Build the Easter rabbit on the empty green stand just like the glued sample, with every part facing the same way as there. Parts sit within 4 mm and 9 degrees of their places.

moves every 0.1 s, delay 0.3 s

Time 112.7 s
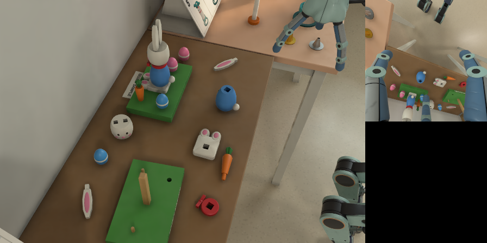C552 R574643415500600500458500409142t500418647i571541647m429541647e658561401

hold
B503501503
B511505511
B522510523
B533516534
B542520543
B550524552
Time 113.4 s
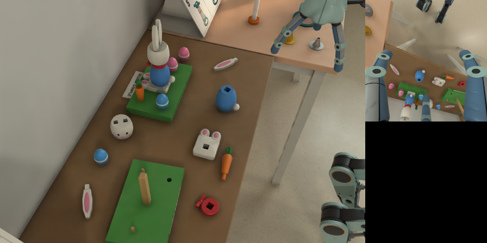C552 R571642413499600500460500408142t500418647i571541647m429541647e656561401

B554527557
B556529560
B558529561
B556528559
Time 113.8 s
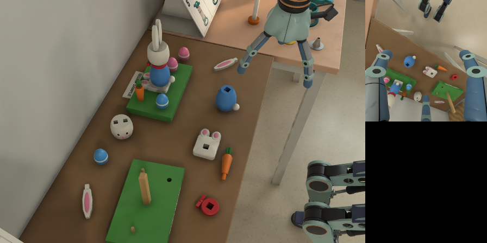C552 R548643398499600500473500404142t500418647i571541647m429541647e636561398

B554527557
B549525552
B541521544
B533516535
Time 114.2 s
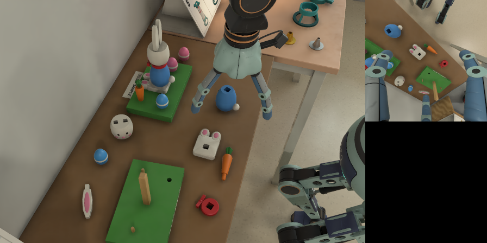C552 R521643374500600500491500400142t500418647i571541647m429541647e608561389

B523511525
B512505513
hold
hold
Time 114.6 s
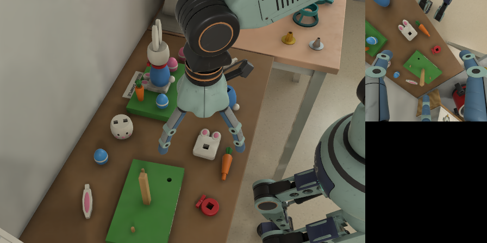C552 R506643354500600500503500400142t500418647i571541647m429541647e589561380

hold
hold
hold
hold
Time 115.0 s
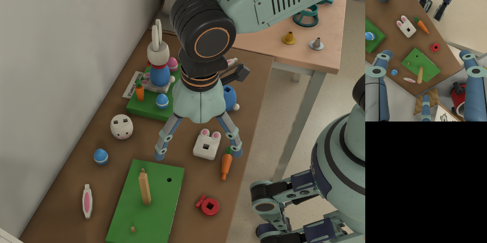C552 R506642352499600500505500400142t500418647i571541647m429541647e586561378

hold
R501493503500504500500t500512500i490494500m510494500
R502486509500509500500
R506486524500515500500t500510499i491495499m509495499
R510489539500520500500t500507499i491495499m509495499
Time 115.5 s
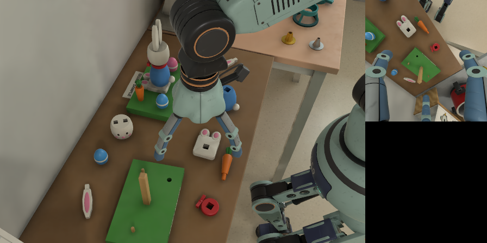C552 R505643352500600500505500400142t500418647i571541647m429541647e586561378

R513493549500523500500t500506500i490495500m510495500
R514496553500524500500t500505500i490494500m511494500
R513499553501524499500t500506500i489494500m511494500
R512500554501524499500t500507500i491495500m504497500
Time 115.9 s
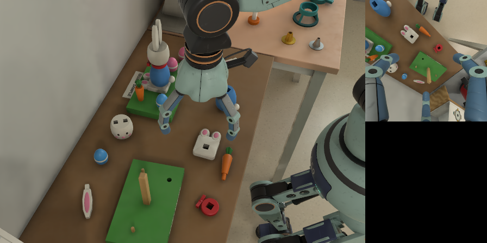C552 R508637362499600500484500401118t500432646i558533647m442533647e592559380

R510500555501525500500t500508500i496497500m504497500
R508500555501525500500t500509500i498498500m503498500
R505500555501525499500t500498500i498499500m502499500
R501500556501525499500t500506500i486492498m513493498
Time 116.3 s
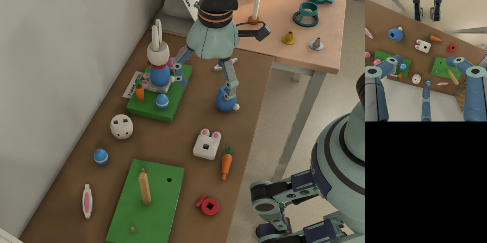C552 R513636385500600499450499414094t500440646i545526647m454527647e599558380

R497500557501525500500t500502500i499500500m501499500
R494501556501524500500t500505500
R491501556501525499500t500502500m495503501
R487501554501524499500
